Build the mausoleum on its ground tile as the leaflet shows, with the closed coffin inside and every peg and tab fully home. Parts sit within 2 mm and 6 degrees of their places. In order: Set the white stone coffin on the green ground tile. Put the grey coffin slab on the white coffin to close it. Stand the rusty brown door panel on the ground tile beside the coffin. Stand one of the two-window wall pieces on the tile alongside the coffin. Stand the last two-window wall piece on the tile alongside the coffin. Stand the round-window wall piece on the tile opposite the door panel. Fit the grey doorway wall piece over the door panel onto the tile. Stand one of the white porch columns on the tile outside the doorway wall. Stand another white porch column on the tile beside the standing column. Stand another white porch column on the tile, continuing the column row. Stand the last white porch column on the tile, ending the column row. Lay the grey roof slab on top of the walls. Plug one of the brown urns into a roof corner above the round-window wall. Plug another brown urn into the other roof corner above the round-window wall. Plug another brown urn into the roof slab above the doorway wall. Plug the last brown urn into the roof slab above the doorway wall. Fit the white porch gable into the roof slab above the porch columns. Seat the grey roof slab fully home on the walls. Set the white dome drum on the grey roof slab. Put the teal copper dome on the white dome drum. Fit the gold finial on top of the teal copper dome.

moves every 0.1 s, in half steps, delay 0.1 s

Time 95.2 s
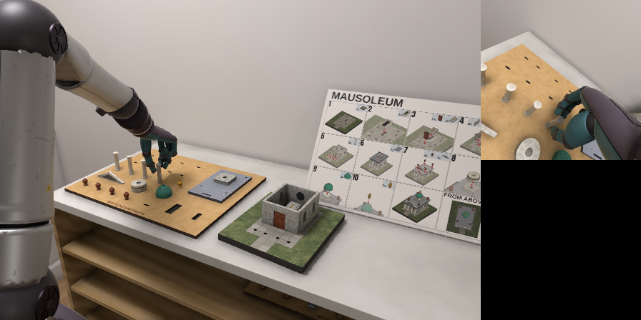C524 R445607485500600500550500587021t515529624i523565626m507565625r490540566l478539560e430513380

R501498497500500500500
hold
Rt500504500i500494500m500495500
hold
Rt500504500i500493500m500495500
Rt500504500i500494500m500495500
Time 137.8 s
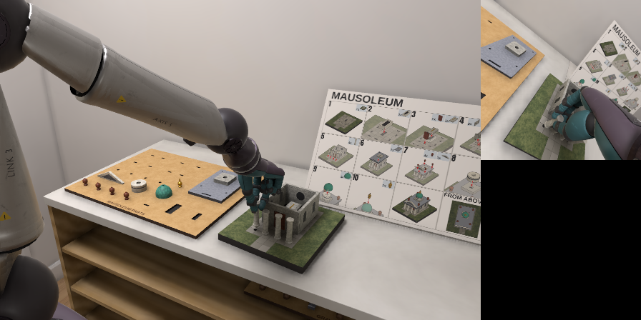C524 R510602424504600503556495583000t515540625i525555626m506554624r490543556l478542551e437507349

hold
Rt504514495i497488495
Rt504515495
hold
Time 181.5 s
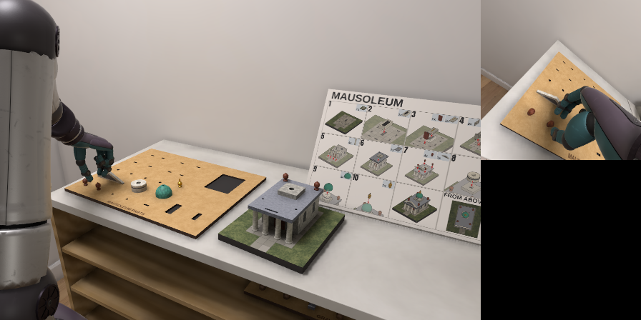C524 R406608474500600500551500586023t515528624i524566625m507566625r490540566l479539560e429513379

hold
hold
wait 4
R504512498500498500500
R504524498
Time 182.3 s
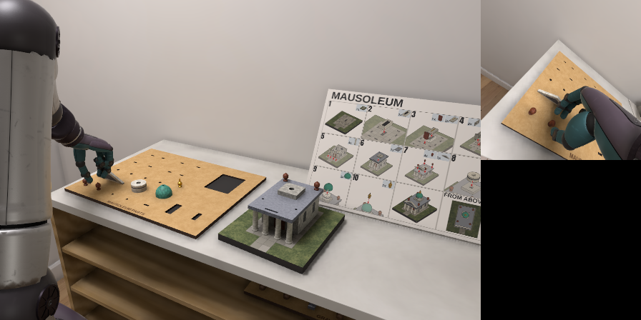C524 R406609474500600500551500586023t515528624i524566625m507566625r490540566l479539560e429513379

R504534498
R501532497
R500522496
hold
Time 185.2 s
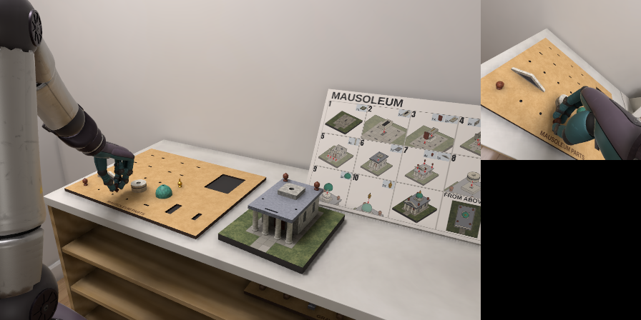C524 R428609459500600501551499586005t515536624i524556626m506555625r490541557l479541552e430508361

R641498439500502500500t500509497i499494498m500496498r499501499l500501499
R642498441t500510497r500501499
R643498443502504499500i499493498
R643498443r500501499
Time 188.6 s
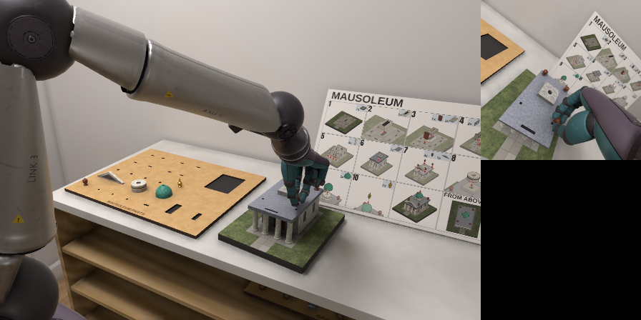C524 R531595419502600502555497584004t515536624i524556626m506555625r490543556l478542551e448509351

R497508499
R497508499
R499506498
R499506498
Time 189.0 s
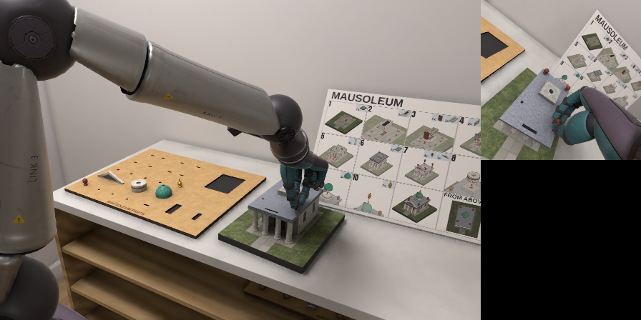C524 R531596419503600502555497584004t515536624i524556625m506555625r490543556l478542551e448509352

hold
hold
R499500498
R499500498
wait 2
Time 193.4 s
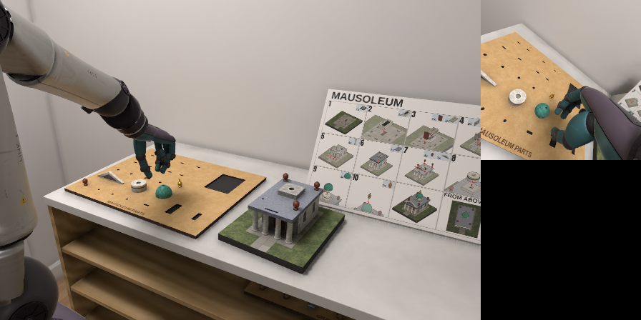C524 R445597458501600500552499586023t515528624i523566625m506566625r490540566l478539559e431507353

R360514565501498502500
R360514565e526518593
R359514563
R361516562
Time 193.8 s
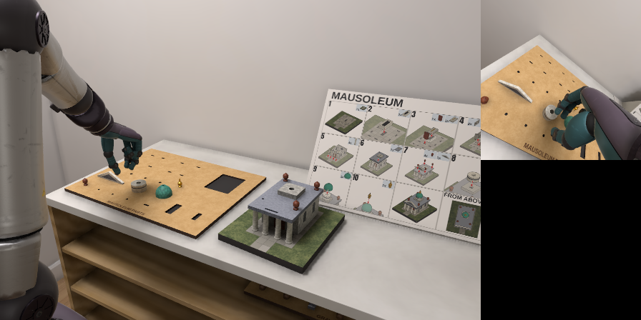C524 R422599468501600500551500586023t515528624i523566625m506566625r490540566l478539559e435509366

R363516561501498502500
R370524558
R384532550
R417542534
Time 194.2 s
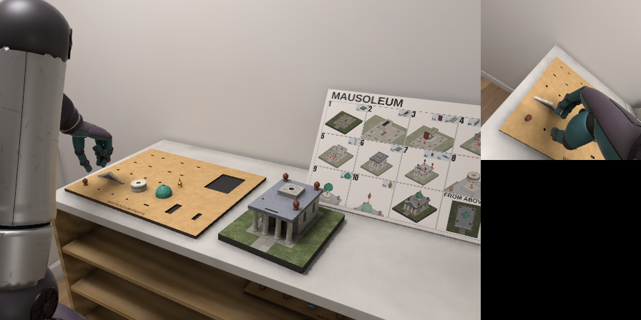C524 R401603478500600500550500586023t515528624i523566625m506566625r490540566l478539559e432514383

R449544519
R475532508
hold
R497506499
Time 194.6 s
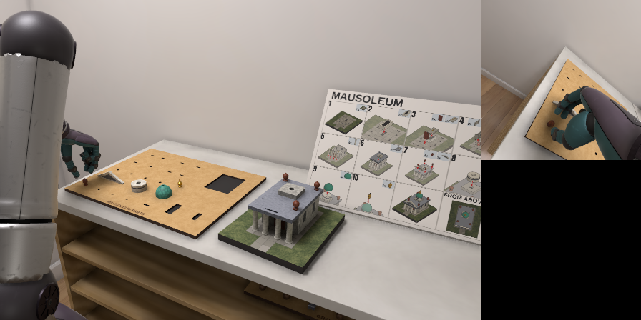C524 R395609480500600500550500586023t515528624i523566625m506566625r490540566l478539559e430517389

hold
R501500497
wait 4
R503496497
hold
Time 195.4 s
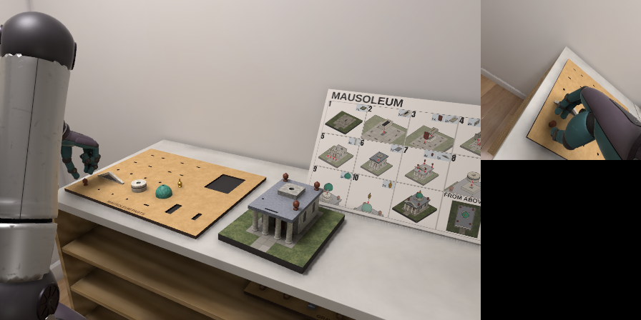C524 R395609480500600500550500586023t515528624i523566625m506566625r490540566l478539559e429518390

hold
R501498497
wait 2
R501510497
R501522497
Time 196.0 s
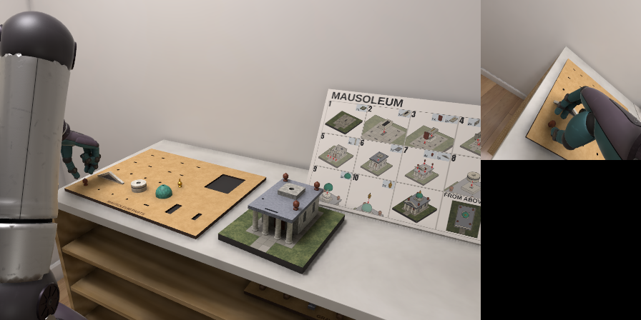C524 R395609480500600500550500586023t515528624i523566625m506566625r490540566l478539559e429518390

R501532497e503512518
R501534497
R501524497
hold
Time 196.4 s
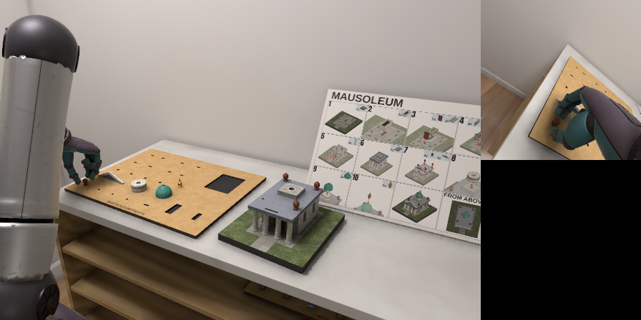C524 R395614480500600500550500586023t515528624i523566625m506566625r490540566l478539559e430519391

hold
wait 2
Rt500505500i500495500m500496500
R501498497
Rt500505500i500495500m500495500
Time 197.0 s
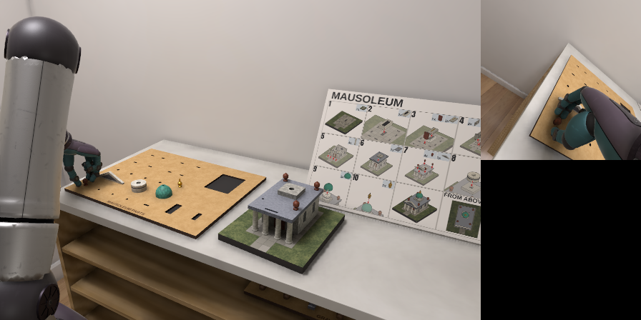C524 R395615480500600500550500586021t515529624i523565626m506565625r490540566l478539559e430520392

Rt500504500i500494500m500495500
Rt500504500i500495500m500495500
Rt500504500i500494500m500495500
Rt500499500i500494500m500495500
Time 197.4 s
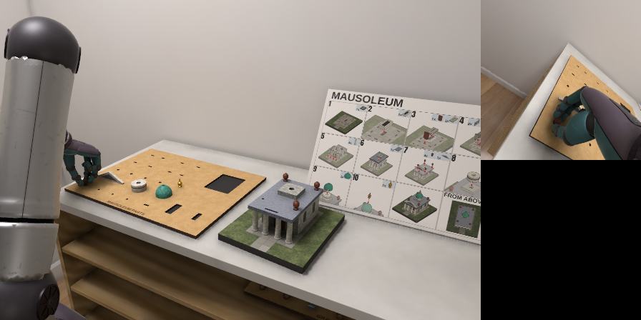C524 R395615480500600500550500586008t515535624i523558626m506558625r490540566l478539559e430519392

Rt501503499i500498499m500499499
Rt501509497i499497498m500498498r500500498l501500499
Rt502514496i499497498m500497498r500500497l501500497
R501494497t501512496i499495498m500496498r500500497
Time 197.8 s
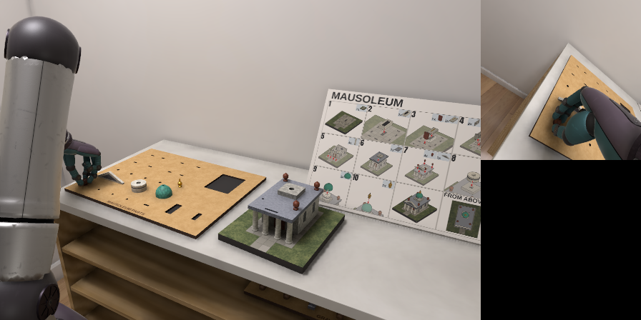C524 R395615480500600500550500586006t515535624i524556626m506557625r490540566l479539559e430519392

R501484497i499494498m500495498r500500497l501500497
R508474492t501510497r500500497
R520466481r500500497l500501498
R542468461r500500497l500500498
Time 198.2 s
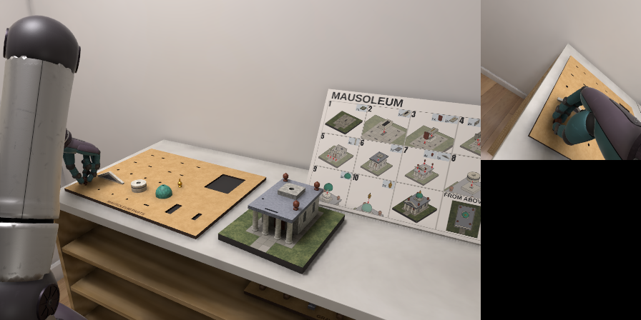C524 R396613480500600500550500586005t515537624i524556626m507557625r490540561l479539555e430518390

R570476439
R592486425r500501497l500501498
R612494419499502498500
R623496421
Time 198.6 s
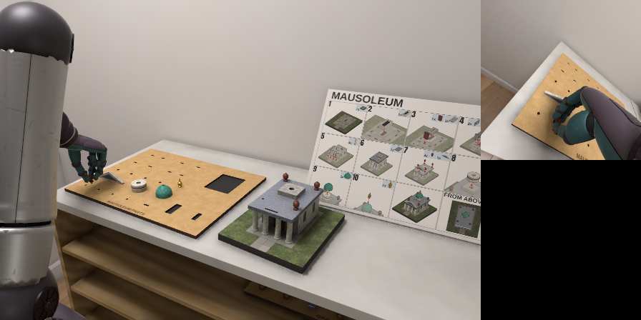C524 R404609473500600501550500586005t515537624i524556626m507557625r490540559l479540553e432514381

R630498427500504500500r499501499l500501499
R634498431
R635498435502502499500
R636498437r500501499l500501499
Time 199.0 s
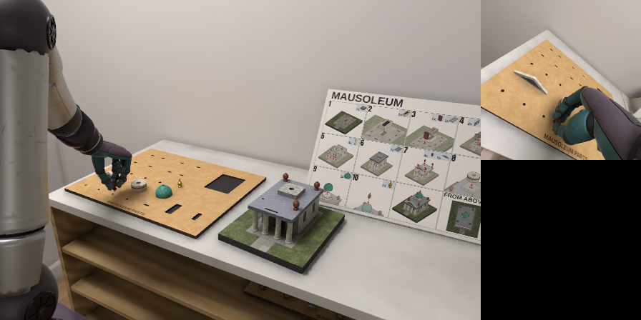C524 R426609460500600501552500586005t515537624i524556626m507557625r490542557l478541551e433508362

R636498437501502497500
R636498437
R636498437500504500500
R639498438
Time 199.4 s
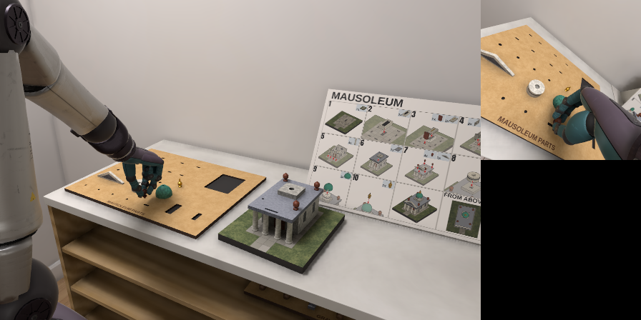C524 R448609451501600501552499585005t515537624i524556626m507557625r490542556l478542551e431506353

R639498438502504499500
R640492440
R639484443501502497500
R637472445
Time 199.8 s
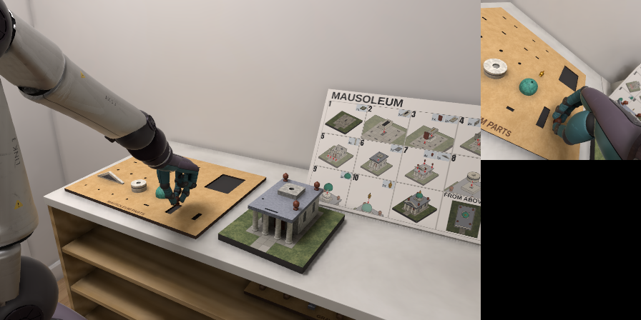C524 R470609442500600502554498584005t515537624i524556626m507557625r490542556l478542551e430506349

R635458450501502497500
R631444456
R627432462
R621426469e528502495
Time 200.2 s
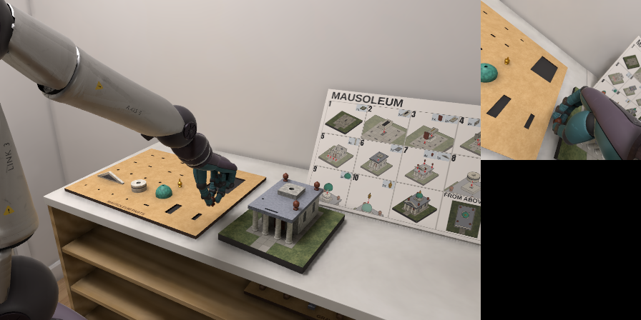C524 R491602435501600502555498583005t515537624i524556626m507557625r490542556l478542551e432506349

R612426473
R598440476
R578462480502502499500m499494497r500501500
R555490486
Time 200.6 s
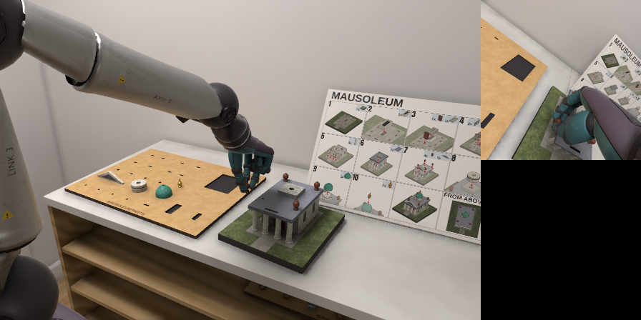C524 R507593432501600502555497584005t515537624i524556626m507557625r490542556l478542551e436507348

R531516491
R513526495
hold
hold
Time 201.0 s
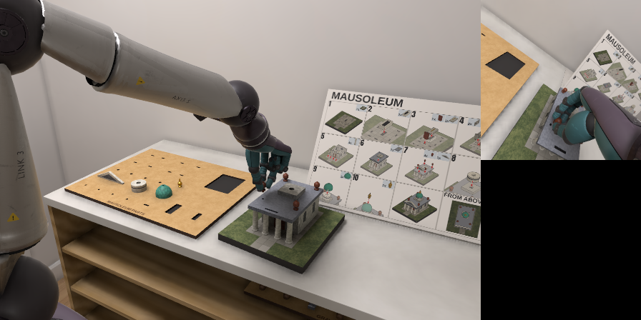C524 R514593430502600503556497583004t515537624i524556626m506557625r490543556l478542551e441508349

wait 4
R499500498
R497500499
hold
hold
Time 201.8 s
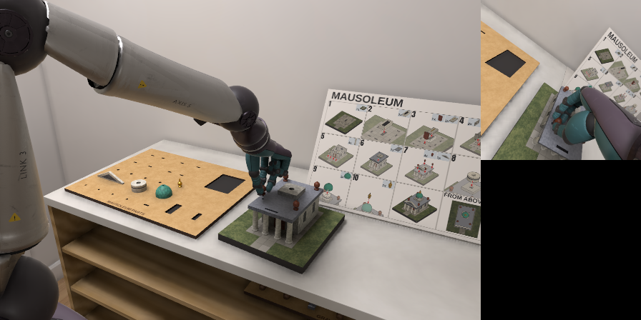C524 R514594430502600503556497583004t515537624i524556626m506557625r490543556l478542551e441508349

hold
hold
R500502500498500496500
R500506500498500494500i498493497m500495498
R500508500498500494500
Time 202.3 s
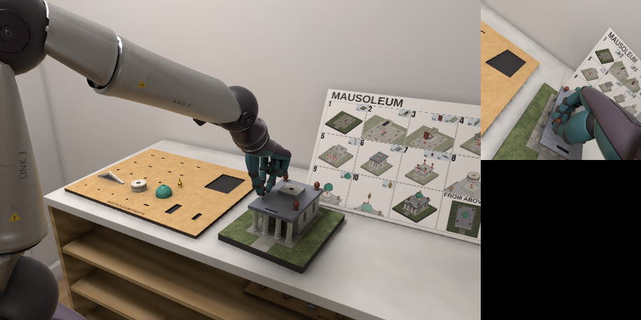C524 R514595430503600502556497583004t515537624i524556626m506557625r490543556l478542551e441508349

R499508498
R499508498t501508497i499495498
R499508498t501507498i499496499m500496499
R499506498
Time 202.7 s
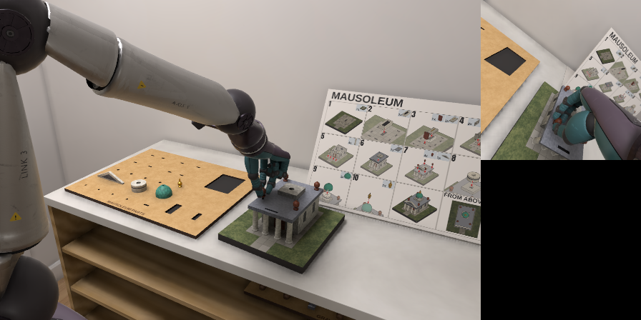C524 R514596430504600502556496583005t515536624i524556625m506557625r490543556l478542551e441508350

R499504498l500500501
R499502498
hold
R499500498
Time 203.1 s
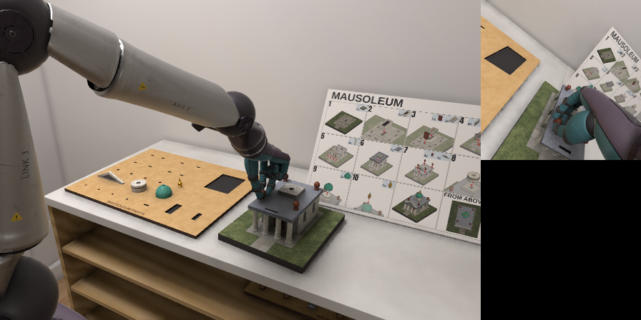C524 R514597430504600502556496583005t515536624i524556626m506557625r490543556l478542551e442508350

hold
Rt501508498i499495498m500496498l501500500
hold
Rt501509498
R499500498t502509497
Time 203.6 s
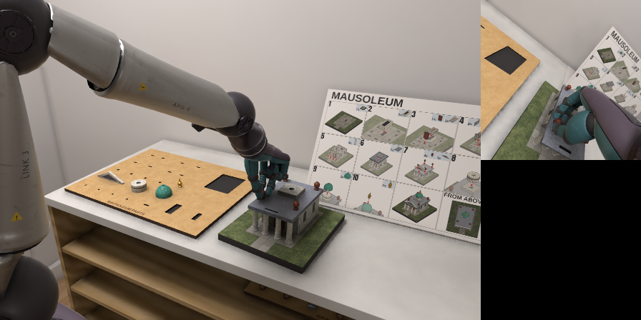C524 R514597430504600502556496583005t515536624i524555625m506557625r490543556l478542551e442508350

R499502498
R499504498
hold
R499502498
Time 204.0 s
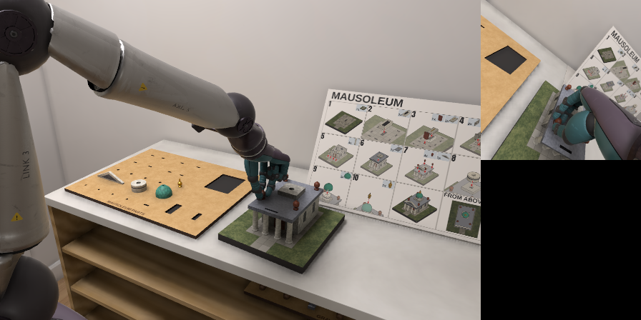C524 R514597430505600502556496583005t515536624i524555625m506557625r490543556l478542551e442508350

hold
hold
Rt500504499i499497499m500498499
Rt500499500i500499500m500499500
Rt500498500i500502500m500502500
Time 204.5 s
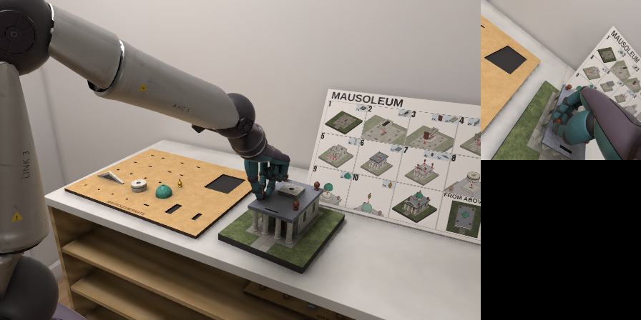C524 R514598430505600502556496583005t515536624i524556625m506557625r490543556l478542551e442508350

R499500498t500496500i500504500m500504500
Rt500492500i501511500m500509500r500499502l500499501
Rt500494500i500509500r500500504l501497503
Ri500505500m500504500r500499504l500499503
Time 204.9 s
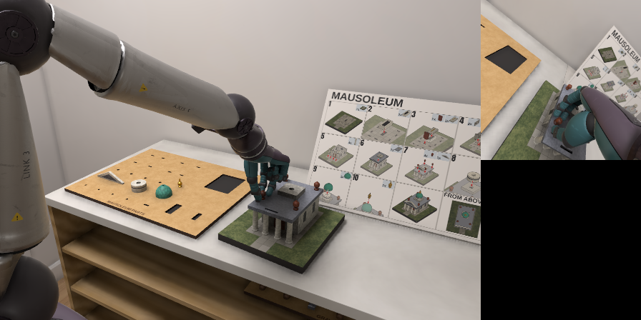C524 R514598430504600501556496583019t515530624i524563626m506564625r490543557l478542552e442508350

Rl500499505
Rr500497504l500499504
Rr500498505l501499504
R499486498r500498503
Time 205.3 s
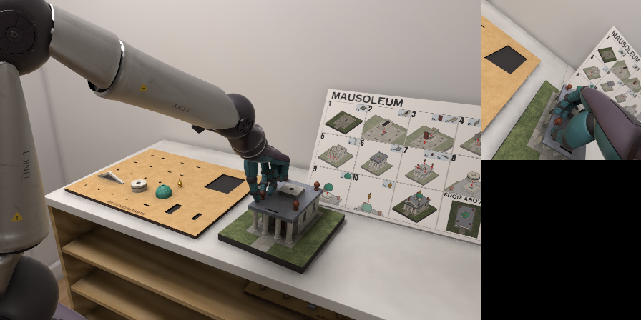C524 R514598430504600502556496583023t515528624i524566625m506566625r490540563l478539557e442508350

R499468498r500500502
R491452504l500500501
R477448512
R452458526r500500501
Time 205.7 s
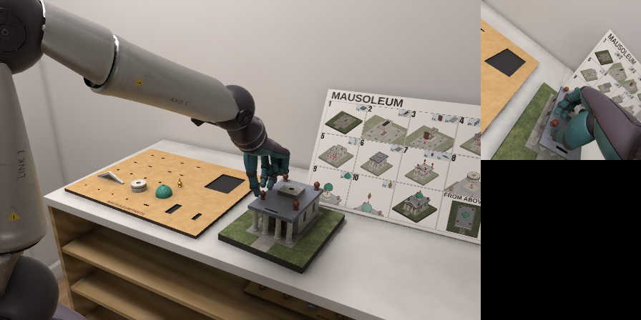C524 R513592431505600502556496583023t515528624i524566625m506566625r490540565l479539560e439507349

R423474543500498500500
R397492556
R382504564499498503500
R375512569499498503500
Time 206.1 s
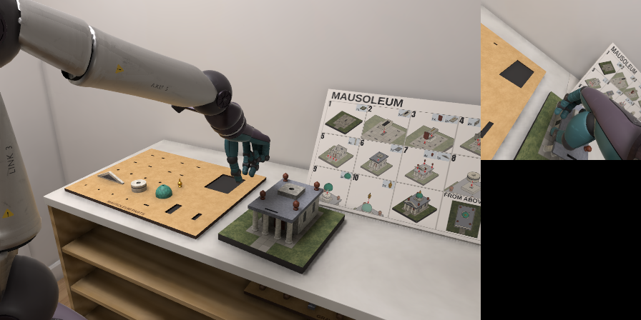C524 R501589437505600501555496583023t515528624i524566625m506566625r490540566l479539560e434507349

R372516573
R370516573501496502500
R370518573
R370516573501498502500
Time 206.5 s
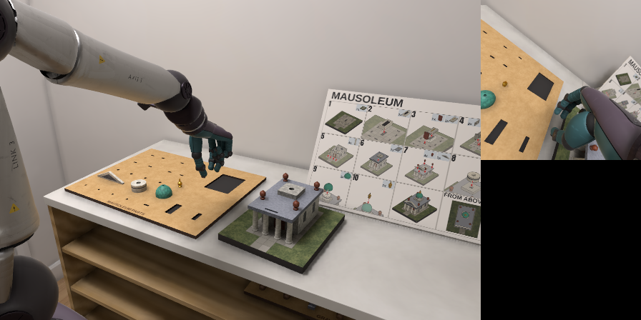C524 R479592450503600501554497584023t515528624i524566625m506566625r490540566l479539560e432506350

R370516573499498503500
R370516573
R371516571499498503500
R371516571501498502500e527510560
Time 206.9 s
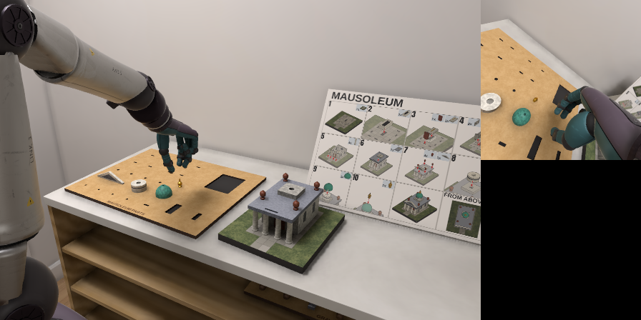C524 R458595461502600500553499585023t515528624i524566625m506566625r490540566l479539560e435507356

R371516571501498502500
R370516573501498502500
R370516573502498504500
R370516573
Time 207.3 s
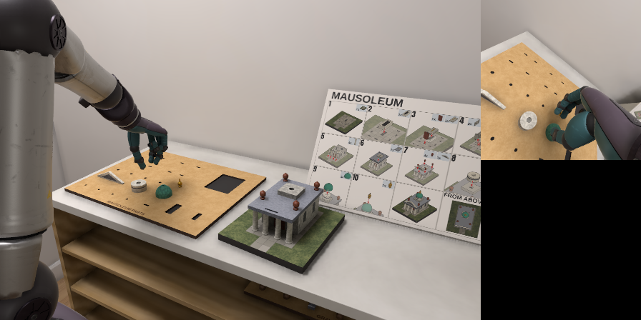C524 R440597472502600500552499586023t515528624i524566625m506566625r490540566l479539560e438509364

R371516571501498502500
R376522567501498502500
R386530560
R410540548501498502500
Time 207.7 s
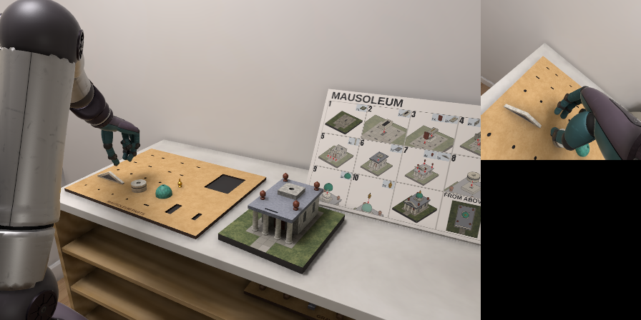C524 R420600483501600500551500586023t515528624i524566625m506566625r490540566l479539560e437513379

R441544531
R468538516
R487524505
hold
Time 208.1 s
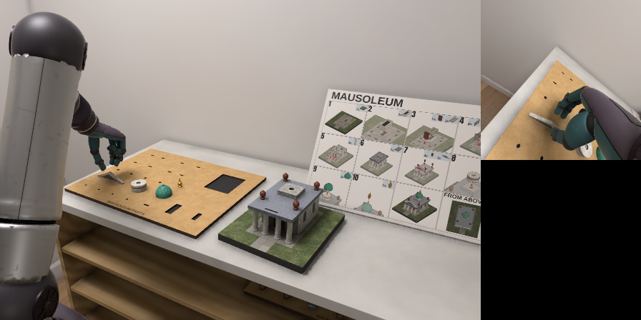C524 R410608488500600500550500587023t515528624i524566625m506566625r490540566l479539560e433518390

hold
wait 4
R503498497
hold
hold
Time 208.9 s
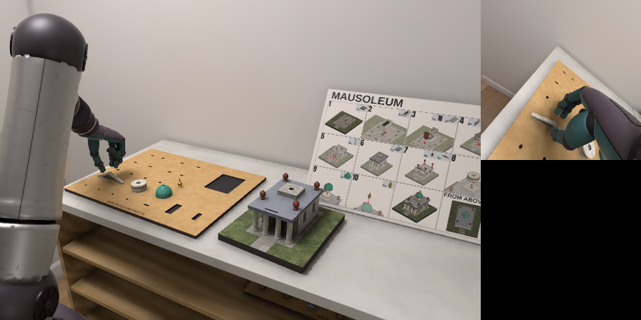C524 R410608488500600500550500587023t515528624i524566625m506566625r490540566l479539560e433518390

hold
hold
R500512496t500502500i500498500m500499500
R500526496t501507499i499496499m500496499r500501498l500500498
R500538496t500502500i500498500m500499500r500501500l501500500e505512517
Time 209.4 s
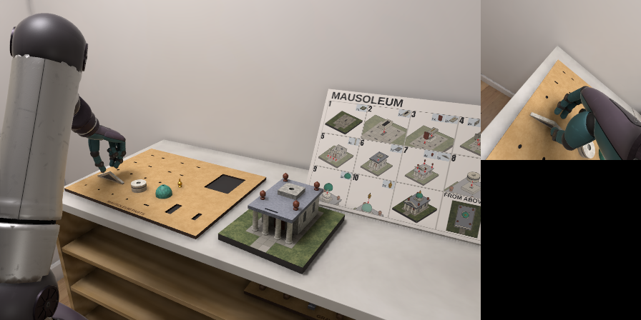C524 R410608488500600500550500587022t515528624i524565626m506566625r490540566l479539560e433518390

R501540497t500499500i500501500
R501530497r500500501l500500501
R501514497
hold
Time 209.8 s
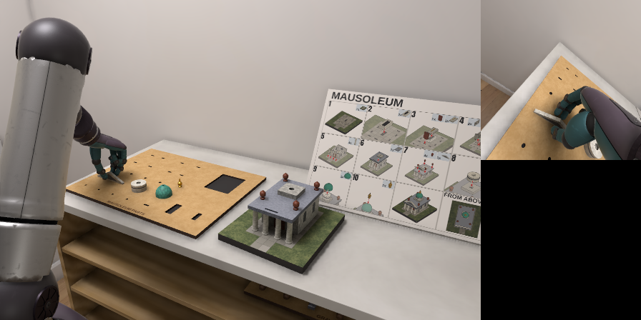C524 R410614488500600500550500587020t515530624i524564625m506564625r490541566l479539560e434520393

hold
hold
Rt500504500i500495500m500495500
hold
Ri500495500m500495500
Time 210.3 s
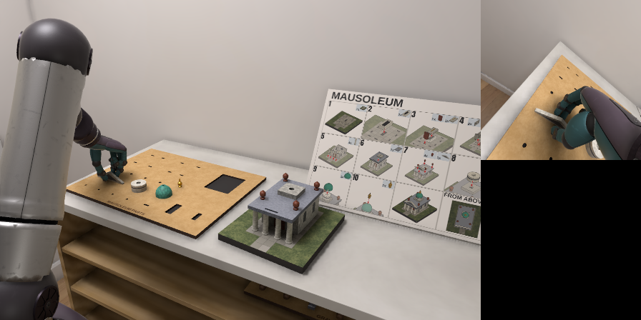C524 R410615488500600500550500587014t515532624i524561625m506561625r490541566l478539560e434520393

Rt500503500i500495500m500495500
Rt500503500i500495500m500495500
Ri500495500m500495500
Rt500503501i500495500m500495500
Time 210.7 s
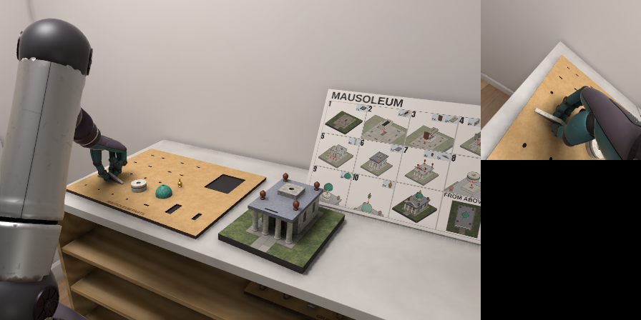C524 R410615488500600500550500587006t515535624i524556626m506555626r490541566l478539560e434520393

Rt499500500i500497500m500499500
Rt500506498i499498499m500498498r500500499l500500499
Rt501512496i498496498m499495497r500500497l501500497
Rt502515495i498494497m499494497
